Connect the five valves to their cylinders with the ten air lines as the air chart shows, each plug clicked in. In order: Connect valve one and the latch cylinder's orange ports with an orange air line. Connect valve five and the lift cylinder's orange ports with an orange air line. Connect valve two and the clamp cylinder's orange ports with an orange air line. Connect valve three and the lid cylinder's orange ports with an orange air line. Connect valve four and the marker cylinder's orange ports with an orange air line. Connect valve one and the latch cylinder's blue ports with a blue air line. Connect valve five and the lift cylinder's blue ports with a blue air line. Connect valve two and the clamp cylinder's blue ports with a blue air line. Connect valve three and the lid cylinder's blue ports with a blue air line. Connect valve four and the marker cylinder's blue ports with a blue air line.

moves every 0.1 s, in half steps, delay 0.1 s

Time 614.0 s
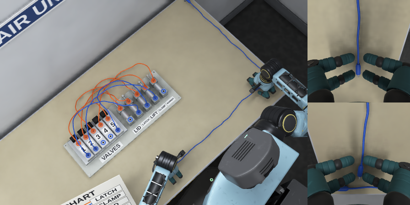C572 R601925403498600498434500575013t519485609i519515609m481514609r481486609e645858341 L496924311501600501566500425013t519515609i519486609m481486609r481515609e467869238

hold
hold
hold
hold
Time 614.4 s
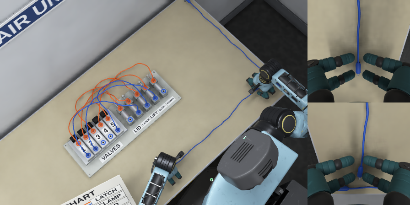C572 R600925402499600499434500575013t519485609i519515609m481514609r481486609e645858341 L495925309502600501566500425013t519515609i519486609m481486609r481515609e467869237

hold
hold
hold
R497502499500508500500 L498504497
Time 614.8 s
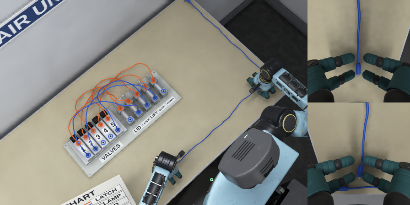C572 R601925403498600499434500575013t519485609i519515609m481514609r481486609e645858341 L495925310501600501566500425013t519515609i519486609m481486609r481515609e467869238

R497506502500514500500 L499508498
R496508505500520500500 L499512498500498500500
R495510503500520500500 L499512498
R495514503502516499500 L501516497
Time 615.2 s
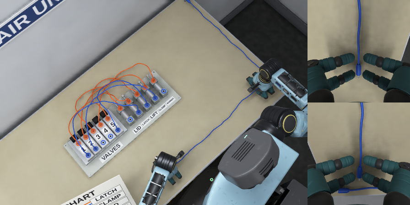C572 R600926403498600499438500579013t519485609i519515609m481514609r481486609e644860342 L495926310501600501566500425013t519515609i519486609m481486609r481515609e467869238

R497518499 L501520497
R499520498 L501522497
R501520497 L501522497
R500518500 L501518497
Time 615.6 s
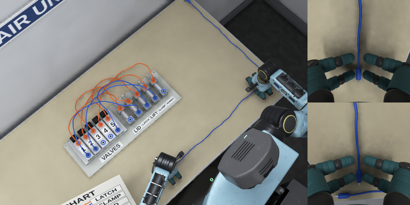C572 R599929404499600499444500583013t519485609i519515609m481514609r481486609e643861342 L495929310502600501567499425013t519515609i519486609m481486609r481515609e468870238

R500514500 L502514496
R498510501 L503510494
R497508502 L505510493
Rm500501501r500499501 Lm500499501r500500501
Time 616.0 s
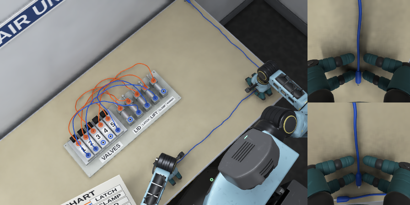C572 R599931404499600500444500583012t519486609i519514609m481514608r481486608e642862342 L495931310501600501566500425013t519515609i519486609m481486608r481514608e468870237

Lt500500501
Lm500499502r500501502
Rt500500501m500502502r500499502 Lr500502502
Ri500501501 Li500499501
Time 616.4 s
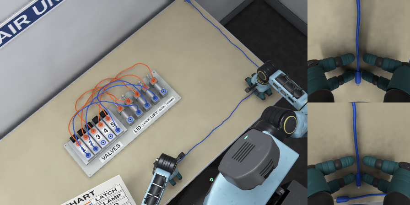C572 R599931404499600500444500583012t519486608i519514608m481513608r481486608e642862342 L495931309501600501566500425012t519514608i519486608m481485608r481513608e469870237

Rm500503502 Lm500500503r500503503
Rt500504501i500496501m500496502r500504502 Lt500496501i500504501m500504502r500497502
Rm500496501r500504501
Rt500505501i500495501m500496501r500504501 Lt500495500i500505500m500504501r500496501
Rt500505500i500495500m500501500r500499500 Lt500495500i500505500m500498501r500501501
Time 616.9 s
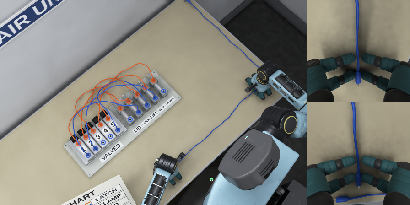C572 R599931404499600500444500583009t519488609i519513609m481512609r481487608e642862343 L495931309501600501566500425009t519512609i519487609m481487608r481512608e469870237

Rt500505500i500495500 Lt500495500i500505500
Rt500505500i500495500 Lt500495500i500505500
Rt500505500i500495500m500501501r500499501 Lt500495500i500505500
Rt500501500i500499500 Lt500499500i500501500m500500501r500500501
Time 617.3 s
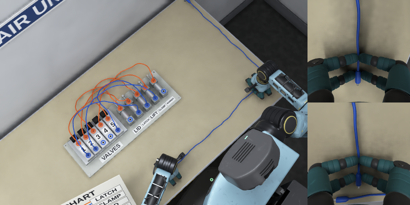C572 R599931404499600500444500583000t519493609i519508609m481512608r481487608e642862343 L496931309501600501566500425000t519506609i519492609m481486608r481511608e469870237

Rt500502499i500497498m500497499r500503499 L499510498500500500500t500498498i500503498m500503499r500497499
R498508501t500503497i500494496m500494497r500505497 Lt500497497i500506496m500505497r500495497
R498506501 L499508498m500505498r500495498
Rm500496498 L499506498
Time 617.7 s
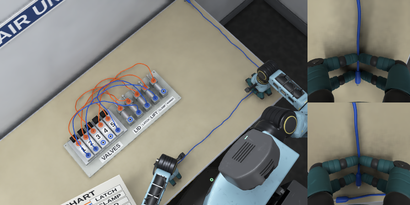C572 R599931404499600500444500583000t519494609i519508609m481511608r481488608e642862343 L496931309501600502566500425000t519506609i519492609m481487608r481511608e469870237

R500500500 L499504498
R500498500 L499500498
R500492500 L499494498
R500486500 L499488498
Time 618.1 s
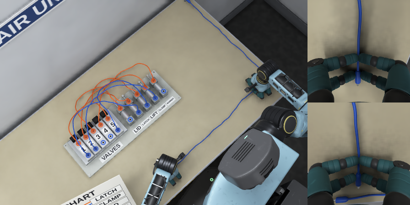C572 R599931404499600499444500583000t519493609i519507609m481511608r481488608e642862343 L496931309501600501566500425000t519506609i519492609m481487608r481510608e469870237

R499480498 L499482498i500505497
R501476497 L501476497
R501474497 L501474497
R501474497 L501476497
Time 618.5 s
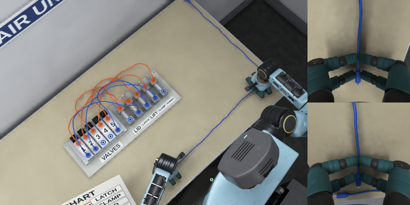C572 R599928404499600499444500583000t519493609i519507609m481511608r481488608e642862342 L495928309501600501566500425000t519506609i519492609m481487608r481510608e468870237

R501480497 L499480498
R501488497
hold
hold
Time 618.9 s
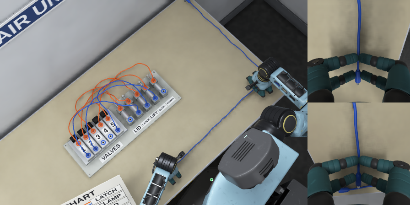C572 R599925404499600499444500583000t519493609i519507609m481511608r481488608e643861342 L495925309501600501566500425000t519506609i519492609m481487608r481510608e467869237

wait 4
Le513510495
Le535530489
Le559546482
Le575556482
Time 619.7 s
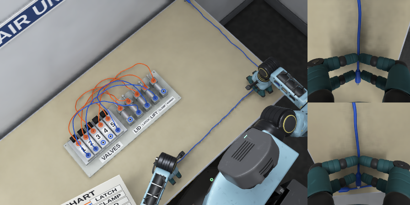C572 R599925405499600499444500583000t519493609i519507609m481511608r481488608e643861342 L495925309502600501566500425000t519506609i519492609m481487608r481510608e469871236

Le585556483
Le588550489
hold
Le539520496
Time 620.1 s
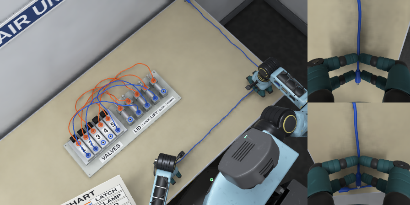C572 R599925404499600499444500583000t519493609i519507609m481511608r481488608e643861342 L495925309502600501566500425000t519506609i519492609m481487608r481510608e482879234

hold
L501500497
hold
hold
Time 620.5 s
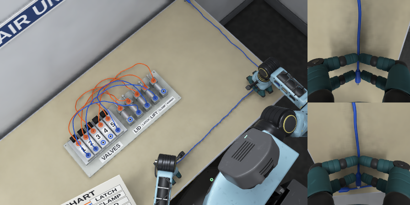C572 R599925404499600499444500583000t519493609i519507609m481511608r481488608e643861342 L495925309502600501566500425000t519506609i519492609m481487608r481510608e487882233

R499484498499500503500 L500494507504498500500
R496470500500500507500 L497486518506494499500
R493454504500494516500 L491476533512490497500
R489444509499488526500 L488468544515486498500
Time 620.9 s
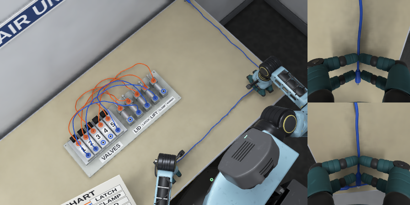C572 R598922405496600499444499583000t519493609i519507609m481511608r481488608e643861342 L495924311502600503568501427000t519506609i519492609m481487608r481510608e487882234

R483444514498478536500 L486462552520484498500
R479450519498474540500 L486458556521482500500
R476454523496468541500 L485454557521482500500
R473456525492466539500 L483448563523480500500
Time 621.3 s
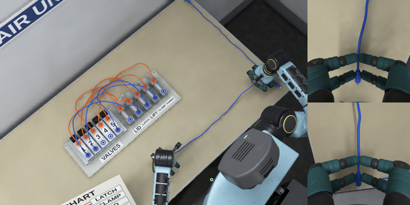C572 R595913407478597496436488576000t519493609i519507609m481511608r481488608e644860341 L493918320502599514574508433000t519506609i519492609m481487608r481510608e487882238

R468450528488464535500 L481440567525478499500
R463444528481464532500 L477432573530474499500
R458428531475470528500 L475420581531472498500
R453414531467478523500e484462604 L470408589536470498500
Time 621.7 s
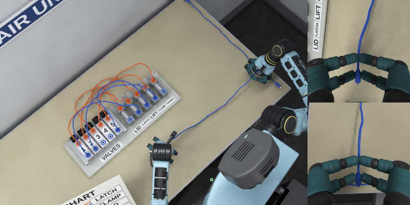C572 R590905412461590483425480563000t519493609i519507609m481511608r481488608e642860349 L490908332500596528582516445000t519506609i519492609m481487608r481510608e488883244

R450402529462492517500e486442605 L467402588535470496500
R447396524457504513500e491426597 L465398584535468493500
R444398518456516512500e487434581 L467402575533470493500
R438404513457522509500e481450567 L469408566532472491500
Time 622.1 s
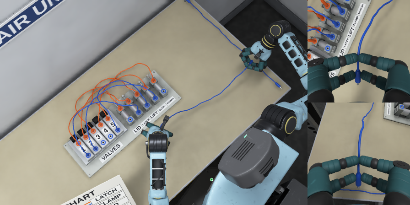C572 R581890417453580462424486564000t519493609i519507609m481511608r481488608e639853366 L484892347496589545591522464000t519506609i519492609m481487608r481510608e488881255

R431410508458528511500e478468550 L468414560528472489500
R420412502459530512500e477478541 L464420558524472486500
R409416499462534517500e480488530 L460426555522470483500
R400422498465536520500 L455432551521468481500
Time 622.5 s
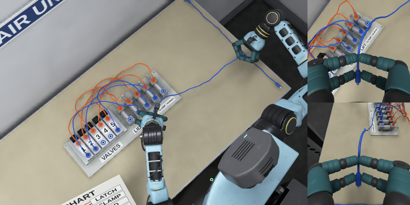C572 R569875418443567452435499576000t519493609i519507609m481511608r481488608e636845376 L479878358494582557597519482000t519506609i519492609m481487608r481510608e489879264

R395430498469538522500 L452442546519466480500
R392438500471538526500e478520510 L451454540517464481500
R392444504469536527500 L448466534516464479500
R389450511467534526500 L444476530515462482500
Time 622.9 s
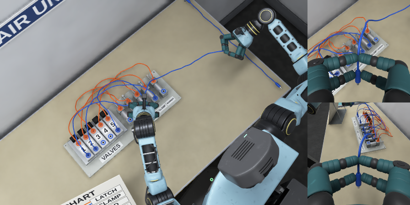C572 R551863419426551455452507587000t519493609i519507609m481511608r481488608e633845379 L471868366492577563600508503000t519506609i519492609m481487608r481510608e489875273

R384454516462532522500 L440484528513460483500
R380458520459528517500 L436490525513458486500
R373462524455526510500 L436492525511460487500
R369468529454524501500 L438492524510462490500
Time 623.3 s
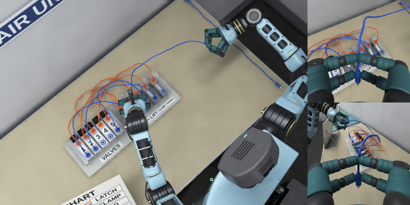C572 R532855422415533459465522591000t519493609i519507609m481511608r481488608e628846384 L461866372485574566597497525000t519506609i519492609m481487608r481510608e490872278

R363476530454520492500 L445488525509468492500
R361486527455516486500 L456484523509474495500
R357502513459514484500 L466480524512482497500
R356522495465514488500 L475480524514492501500
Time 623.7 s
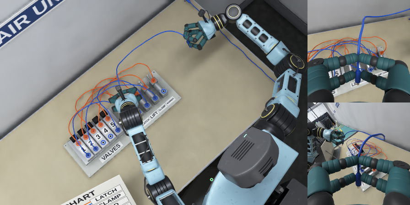C572 R510852428412526460475547584000t519493609i519507609m481511608r481488608e613846392 L452864376477571566591491541000t519506609i519492609m481487608r481510608e489869282

R368548475476522495500 L485482527522504501500
R386568457486530504500 L491488528528516505500
R412576447498534508500 L498494529535524505500
R435572443509534511500 L503502529538528506500
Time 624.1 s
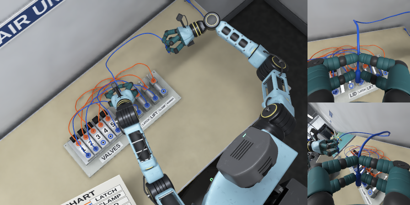C572 R489860425409523466486560579000t519493609i519507609m481511608r481488608e598852393 L449861382479563575592487537000t519506609i519492609m481487608r481510608e489868283

R453564439521530513500 L505508525542530506500
R465556435531526514500 L504514523544530505500
R474550430539522517500 L501516518546526504500
R480544426543518519500 L497520511547520505500
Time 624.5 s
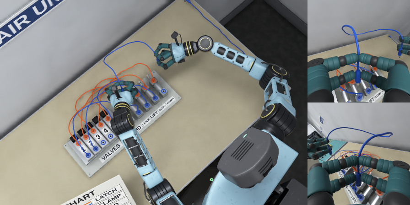C572 R481870416403519484496550587000t519493609i519507609m481511608r481488608e601860388 L450862387491544589597483518000t519506609i519492609m481487608r481510608e490871279

R488538419544516521500 L494520501547512505500
R494532413543516523500 L489522493546504508500
R500528403538518526500 L481522479543492510500
R505524396533522525500 L472526468542480513500
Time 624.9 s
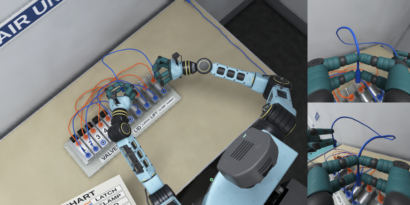C572 R479877404401510497500526596000t519493609i519507609m481511608r481488608e605868379 L449865389497520598598483507000t519506609i519492609m481487608r481510609e492875274

R507518399521526520500e519554408 L468526456536470514500
R505514405509528516500e518534434 L466526448532462516500
R499508413500528512500e511508480 L462526441525456516500e541528455
R494506421495528507500e500496507 L460528438521452516500
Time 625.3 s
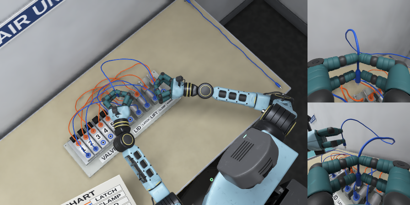C572 R480880388401498512512516598000t519493609i519507609m481511608r481488608e609877365 L443869382480499598597489520000t519506609i519492609m481487608r481510609e498881268

R486510427492528502500e482500513 L458530434515450514500
R477516435490530499500 L458534432512450514500
R462522441492534493500 L454540425509448511500
R445526449494538490500 L453550418505450509500
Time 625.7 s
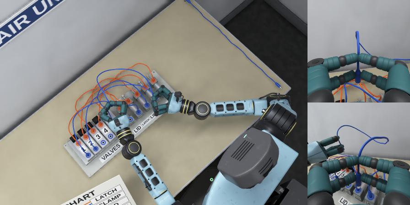C572 R478881379404496526525520595000t519493609i519507609m481511608r481488608e607878365 L437873373458489590591493542000t519506609i519492609m481487608r481510609e503885260

R427536457503540485500 L452558417500454504500
R414544466511542482500 L457564421497460499500
R410546476521542484500 L463568427492468493500
R411548482524542486500 L470572432487472489500
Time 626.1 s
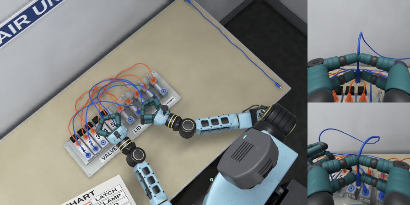C572 R465888372413503550550516585000t519494609i519507609m481511608r481488608e592885356 L427883358434487574575495566000t519506609i519492609m481487608r481510609e501886251

R424548484524538489500 L476576431481476488500
R439548482521534493500 L482576432481478488500e564504507
R462542482514524496500 L488564440482480489500e552502507
R481534483509516499500 L495546455487484494500e538500506
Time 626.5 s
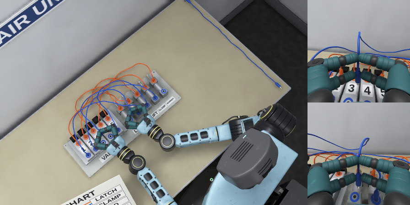C572 R453896370426499568568502574000t519494609i519507609m481511608r481488608e571885345 L423896347425498566566498575000t519506609i519492609m481487608r481510609e510888251

R496522489 L498526473e523500508
L501512486496494498500e512498505
Le505498504
R502500499497500499500
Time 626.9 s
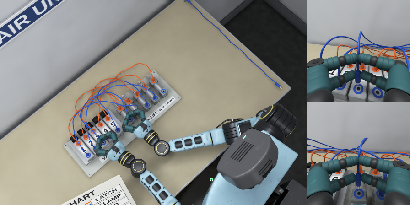C572 R452900368430497571571500570000t519494609i519507609m481511608r481488608e564883341 L422901342421503561561500579000t519506609i519492609m481487608r481510609e515888251

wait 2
R502498499500500500500
L503498501
hold
R504498502 L504496502
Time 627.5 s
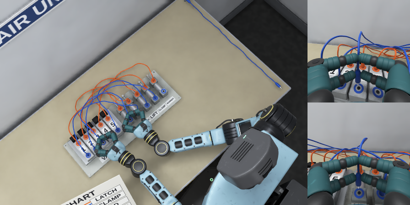C572 R451900368430498571571500570000t519494609i519507609m481511608r481488608e564883341 L422901342421503561561499579000t519506609i519492609m481487608r481510609e515887251

L504496502
hold
hold
hold
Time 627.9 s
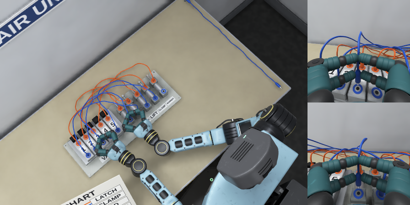C572 R452900369430498571571500570000t519494609i519507609m481511608r481488608e564883341 L422900342421503561561499579000t519506609i519492609m481487608r481510609e516887252

R503506498503500501500 L503506501499500503500
R503514498 L503512501
R502520496503502501500 L503516501499502503500
R502520499 L502516499499502503500
R502516499 L502514499
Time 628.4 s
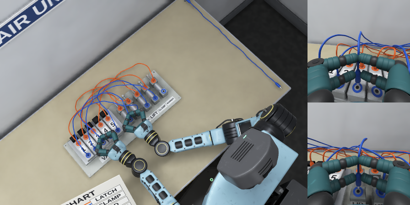C572 R452902368430497571571500570000t519494609i519507609m481511608r481488608e563883341 L422902343421503561561500579000t519506609i519492609m481487608r481510609e513888250

R503512501500500500500 L501514497
R503512501 L502512499
R502510499 L500512500
R502510499 L501512502
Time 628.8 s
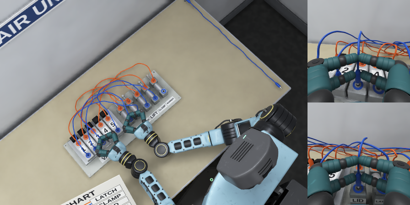C572 R452904368430497572572499570000t519494609i519507609m481511608r481488608e562883340 L422904343421502561561501579000t519506609i519492609m481487608r481510609e510888248

R502510499 L503510501
L502508499
hold
L500506500
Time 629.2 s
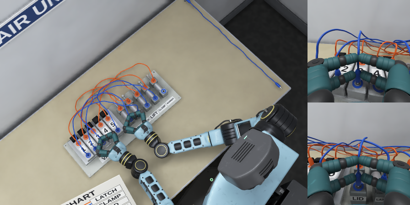C572 R452905368430497572572500570000t519494609i519507609m481511608r481488608e562882340 L422906343421502561561501579000t519506609i519492609m481487608r481510608e508887248

hold
hold
hold
hold
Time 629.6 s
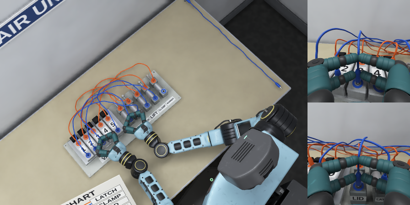C572 R452906368430497572572500570000t519494609i519507609m481511608r481488608e561882340 L422906343421502561561501579000t519506609i519492609m481487608r481510608e508887248

Le490500494
Le480500489
Rt500503498i500496497 Lt500497498e472498484
Rt500500499i500499498m500499499r500502499 Lt500500499i500501498m500502499r500499499
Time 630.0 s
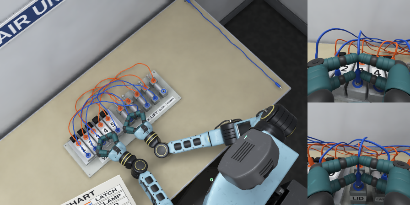C572 R452906368430497572572500570000t519494609i519507609m481511608r481488608e562882340 L422906343421502561561501579000t519506609i519492609m481487608r481510608e507887247

Rt500495500i500505500m500502501r500499501 L499504498t500506500i500496500m500499500r500503500
R500502500498500497500t500492500i500508500m500504501r500497501 L499504498499500498500t500509500i500493500m500498500r500505500e493500495
R499500503494500494500t500492501m500504501r500497501 L497502499497500495500i500493501m500498501r500505501e500500500
R498498504487500489500 L499498503491498489500m500498501e521502516
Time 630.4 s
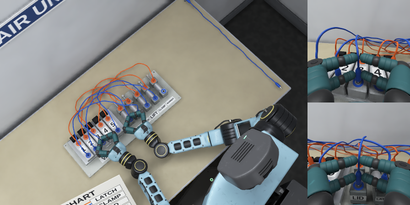C572 R452906368430498572572499570005t519489609i519510609m481513609r481487608e562882340 L422907343421503561561501579005t519511609i519489609m481487608r481512608e504887245

R498496504482500485500t500498500 L499494503489498485500e539502528
R498498504480500481500 L497492502488500484500r500501500
R498498504481500483500 L497492502489500485500r500499500e524500525
R498500504486500487500 Lr500499500e513498515
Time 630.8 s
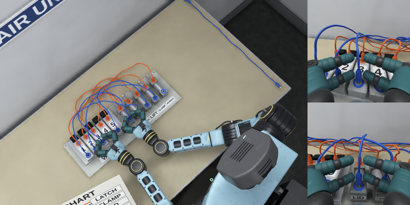C572 R451906369431509571572500570014t519485609i519515609m481515609r481485609e563883339 L421907343421512560561501579014t519515609i519485609m481485609r481516609e508888248

R498498501
hold
L503498501499500498500
hold
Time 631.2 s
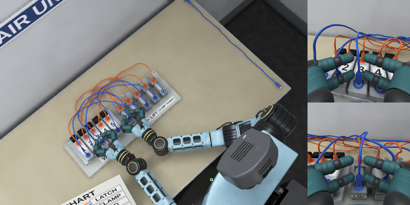C572 R450907370431517571572500570014t519485609i519515609m481515609r481485609e563883338 L420906343422517560561501579014t519515609i519485609m481485609r481515609e510887250

hold
hold
R502500499t500501500i500499500m500499500r500501500 L502500499t500499500i500501500m500501500r500499500
Rt500505500i500495500m500495500r500505500 Lt500495500i500505500m500505500r500495500
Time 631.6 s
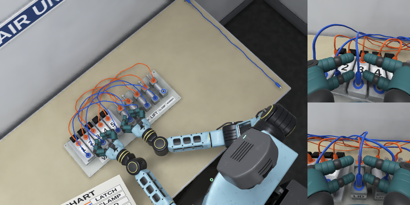C572 R450906370431518571572500570014t519485609i519515609m481515609r481485609e563883338 L420906343422517560561500579014t519515609i519485609m481485609r481515609e509887250

R503502501 L503502498
Rt500505500i500495500m500495500r500505500 Lt500495500i500505500m500505500r500495500
R503500501t500505500i500495500m500501499r500499500 Lt500495500i500505500m500499499r500500499
Rt500505500i500495500m500501499 Lt500495500i500505500m500499499
